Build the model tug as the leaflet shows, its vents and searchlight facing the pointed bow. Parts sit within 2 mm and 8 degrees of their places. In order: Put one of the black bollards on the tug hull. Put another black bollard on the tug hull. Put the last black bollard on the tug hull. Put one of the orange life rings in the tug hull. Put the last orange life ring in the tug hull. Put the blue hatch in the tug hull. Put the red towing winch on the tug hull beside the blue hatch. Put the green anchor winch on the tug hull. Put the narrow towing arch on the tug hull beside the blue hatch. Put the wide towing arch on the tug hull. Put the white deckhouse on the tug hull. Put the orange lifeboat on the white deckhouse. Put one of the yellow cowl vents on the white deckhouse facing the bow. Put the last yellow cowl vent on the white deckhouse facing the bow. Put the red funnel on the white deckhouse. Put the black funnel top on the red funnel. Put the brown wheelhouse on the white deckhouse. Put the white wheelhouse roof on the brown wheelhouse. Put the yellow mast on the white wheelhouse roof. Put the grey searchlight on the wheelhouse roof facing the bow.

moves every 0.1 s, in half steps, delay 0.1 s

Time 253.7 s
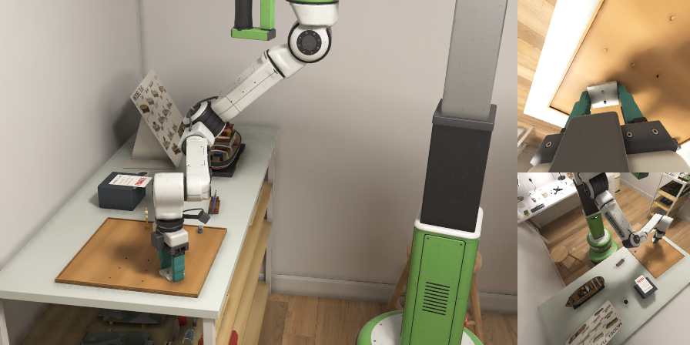C523 R448710586500600500441500581050e463637669

R500500500500500500497
hold
R500496500
R500480500
R501458501e487484506
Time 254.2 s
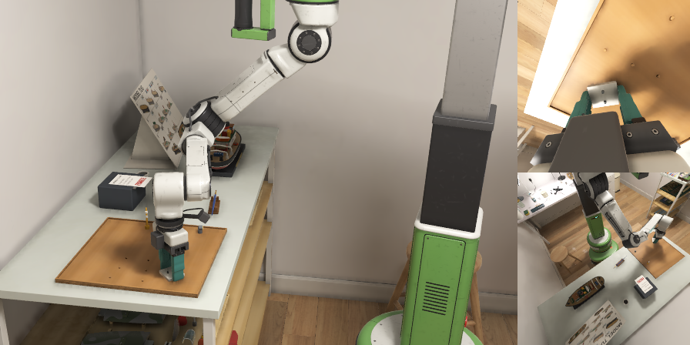C523 R448709586500600500441500581050e463637669

R501432504e479474513
R501412507e477470516
R502400514e476468521
R503396524e479466527
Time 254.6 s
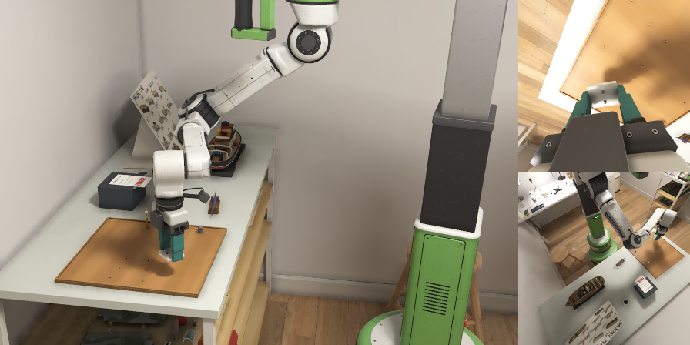C523 R449691588500600500441500581050e458631673

R504398540500498500500e481466539
R506408557500494500500e476450554
R510430577501490499500e479442575
R512452594501490499500e495456590
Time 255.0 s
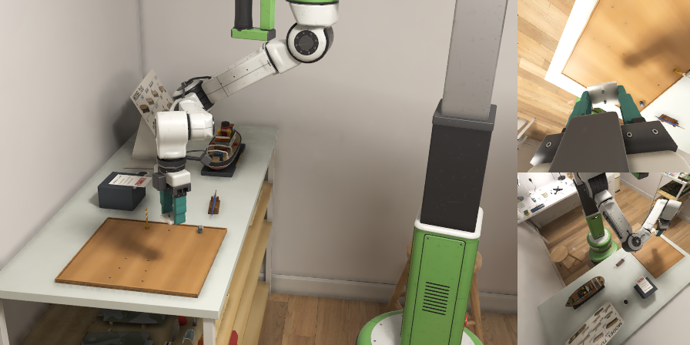C523 R450672599499600500438500578050e454621685

R513476604501488499500e517480603
R513494610501488499500e533492605
R514500611501488499500e543492607
R514502611501488499500e550488609
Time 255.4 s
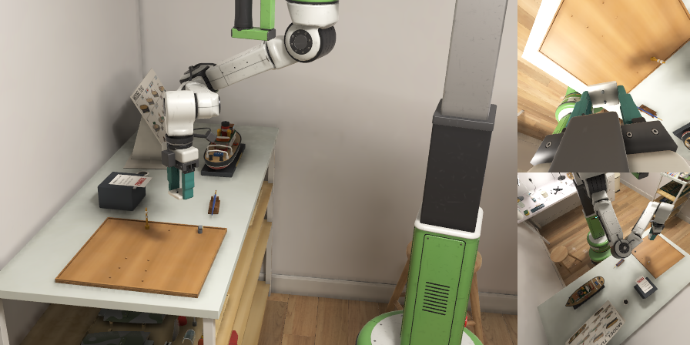C523 R453669622500600500431500573050e460618707

R513500610500488500500e557482605
R511500611500488500500
R514500611501488499500
R513500610501488499500
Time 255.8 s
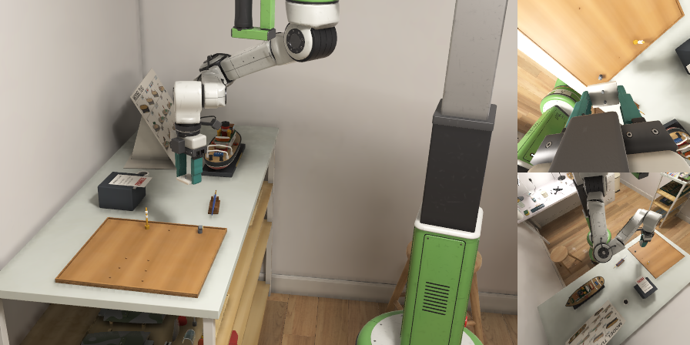C523 R455669646500600500425500566050e474614730

R513500610500488500500
R513500610500488500500
R513500610501488499500e604484571
R513498610501488499500e637556541
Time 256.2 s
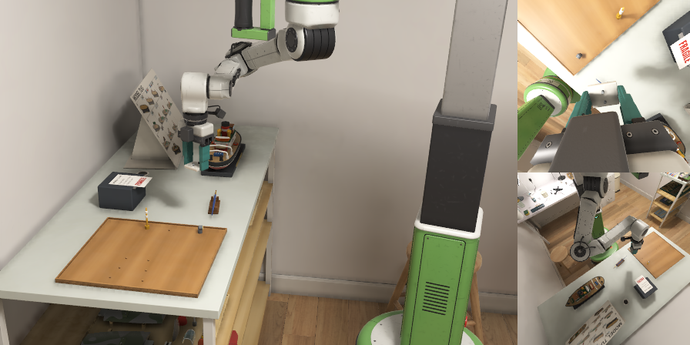C523 R458669670500600500419500559050e494608747

R514498611501488499500e643572524
R513500610500488500500
R513500610501488501500
R513500610501488501500
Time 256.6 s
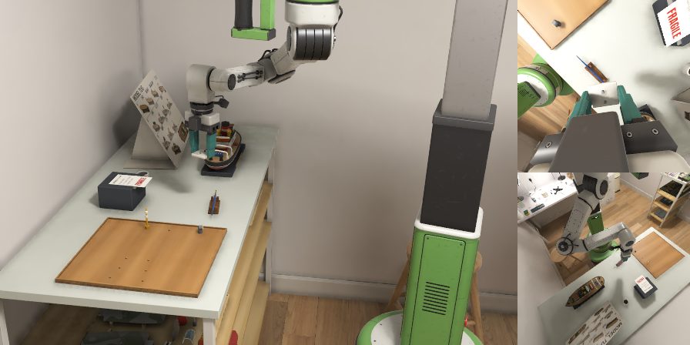C523 R461669693500600499414500552050e522614754

R513500610501488499500
R513498610501488499500
R513498610500488500500
R513498610500488500500e569484502
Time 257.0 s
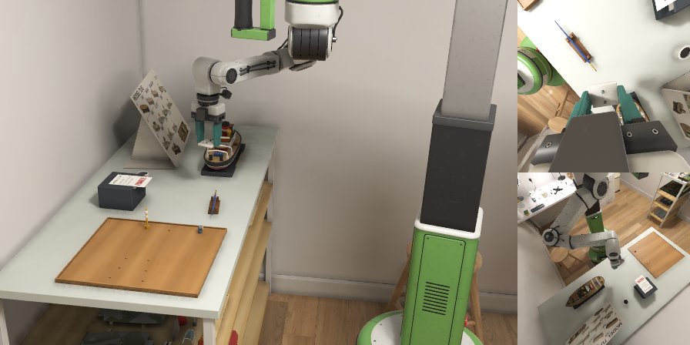C523 R463669717500600500410500544050e538605758

R513498610501488501500e558484499
R513500610501488501500
R513500610500486500500
R513500610500486500500
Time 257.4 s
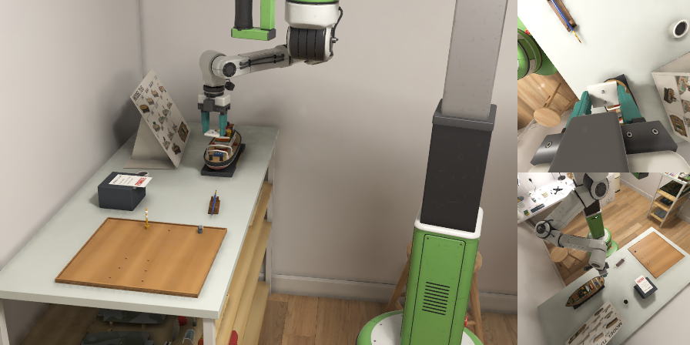C523 R466669741500600500406500535050e550600758

R513498610501488499500
R513498610503488500500
R513498610501488501500
R513498610500488500500
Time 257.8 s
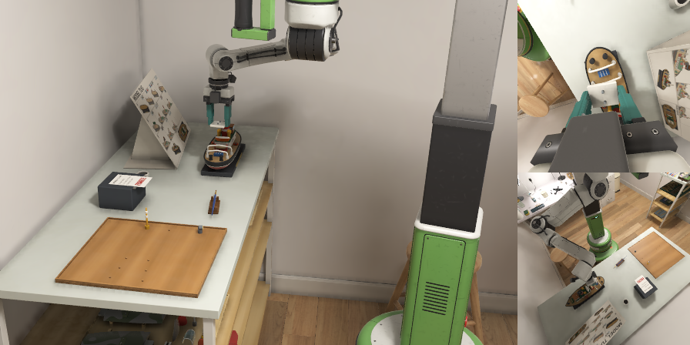C523 R469669764500600500404500526050e553596759

R513498610500488500500
R511500608501488501500e487482506
R513500607503488500500
R512500600501488499500
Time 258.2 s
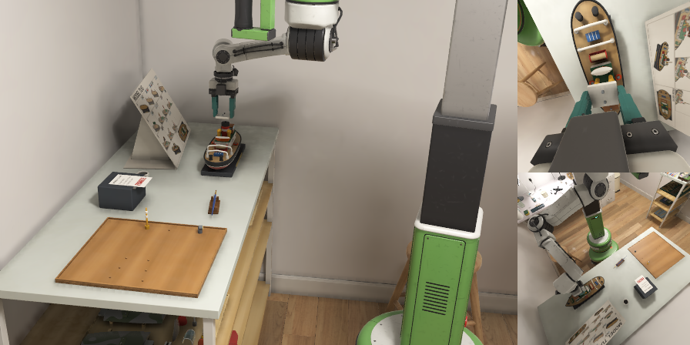C523 R472669788500600500402500518050e551593760

R509506578500492500500
R507516556501496501500
R503524527
R501526510
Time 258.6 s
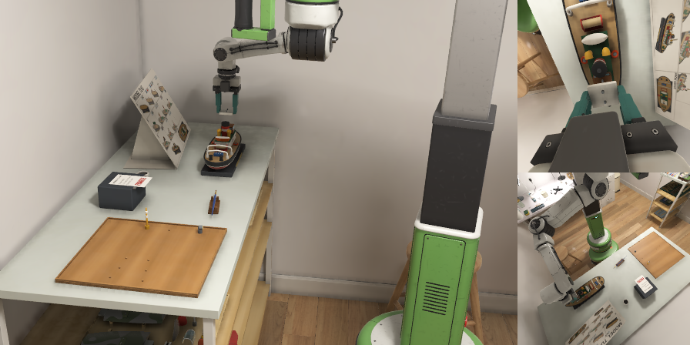C523 R473672801500600500401500514050e547595760

R500518500
hold
hold
hold
